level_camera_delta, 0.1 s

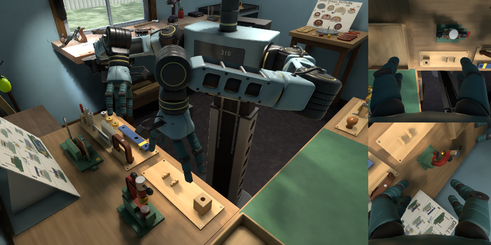R -194 388 612, 3 82 -57, 3 -57 -82, 78, tips 18 -47 131, 19 47 131, -19 48 131, -19 -47 131. L -23 388 413, -1 100 -1, -68 0 74, 112, tips 19 67 131, 19 -66 131, -19 -66 131, -19 66 131. Base. Camera 657, 0 57 82, 100 0 0

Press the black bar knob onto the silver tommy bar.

R499500500500500500501t500499501i500500500m500500500r500500499 L512495502501500499500t500500500i500500500m500501500r500500500 B500500500
